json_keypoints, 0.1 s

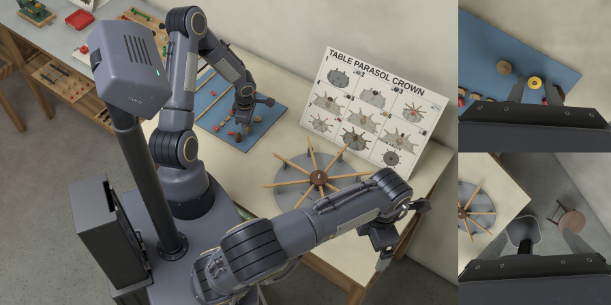R 404 -261 332, 0 0 -100, -15 -99 0, 110. L 348 414 29, 0 0 -100, -59 -81 0, 38. Base. Camera 3 -648 1364, 15 59 -80, 94 -34 -8
{"right": {"points": [403.6, -261.3, 451.6, 413.6, -196.7, 331.8, 393.6, -325.2, 331.4]}, "left": {"points": [348.6, 414.3, 148.9, 331.3, 390.8, 29.0, 365.6, 437.4, 28.9]}, "base": [0.0, 0.0, 0.000]}

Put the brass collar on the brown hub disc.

{"left": {"points": [348.9, 413.8, 149.0, 337.9, 398.9, 29.0, 359.8, 428.6, 29.0]}}
